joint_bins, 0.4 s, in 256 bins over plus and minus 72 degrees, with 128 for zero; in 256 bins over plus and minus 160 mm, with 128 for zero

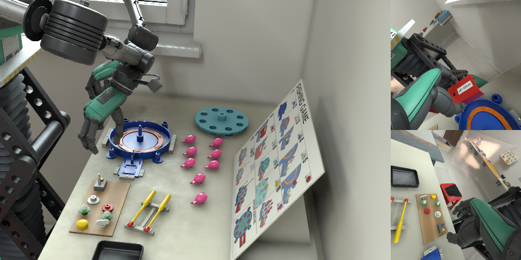R joints 83 16 -117 99 -80 92 37, 274 -75 918, 0 -1 -100, -69 -73 1, 47, tips 15 16 124, 24 78 125, 6 78 125, -10 40 66, -21 39 60. L joints 50 54 -83 118 91 -92 -114, 208 167 915, 0 -1 -100, 100 5 0, 47, tips 15 -15 124, 24 -77 125, 6 -77 125, -10 -42 56, -22 -42 51. Torso joints 395. Base. Camera 597 -1025 1549, -9 86 -51, 99 14 5

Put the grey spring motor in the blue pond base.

111 137 131 115 130 109 151 126 128 128 128 128 128 128 128 128 128 128 128 128 128 128 128 128 128 128 128 128 128 128 84 128 128 128 128 128 128 128 128 128 128 128 128 128 128 128 128 128 128 128
